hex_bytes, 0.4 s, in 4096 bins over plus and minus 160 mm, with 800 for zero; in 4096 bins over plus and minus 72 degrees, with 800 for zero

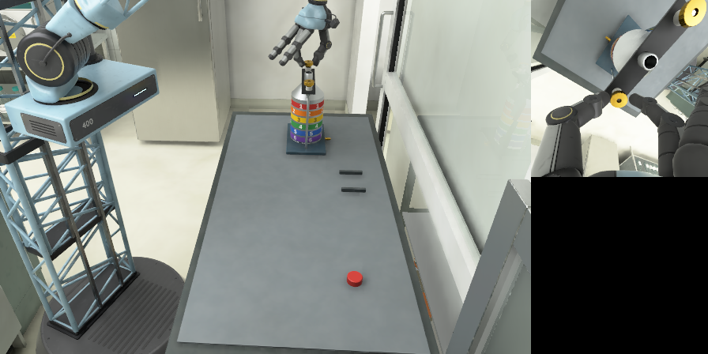R 135 522 1423, -11 99 -6, -84 -13 -52, 32, tips 0 -28 176, 30 124 157, 0 26 178, -30 125 157. Base. Camera 787, -1 57 82, 100 1 0

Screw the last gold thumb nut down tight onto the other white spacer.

7F9803805800800800EE680083F7E98007B28418007947DA8007A684C800800800
